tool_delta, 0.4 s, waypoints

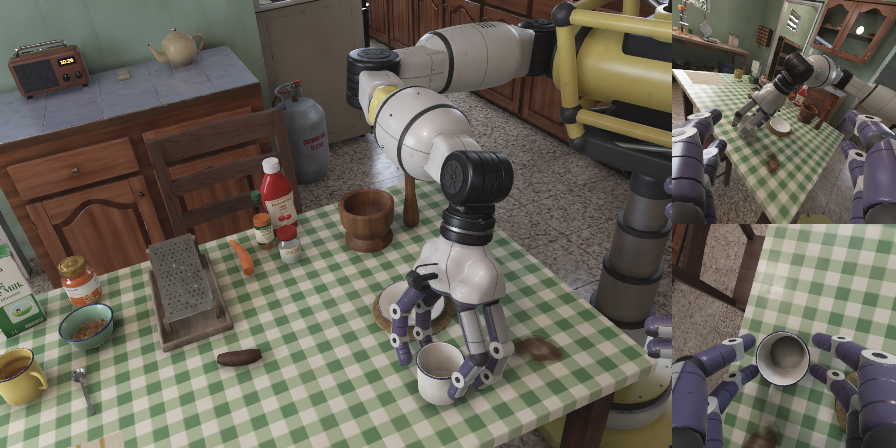R 105 764 644, -20 93 -30, -61 12 78, 92, tips 30 -59 235, 29 59 234, -29 59 234, -29 -59 234. L 415 526 593, -84 20 50, 43 -33 84, 202, tips 29 117 235, 29 -117 234, -29 -117 234, -29 117 234. Camera 823, -6 57 82, 99 10 0

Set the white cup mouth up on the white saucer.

R500500502500500500492t500506500i500494500m500494500r500506500 L500500500
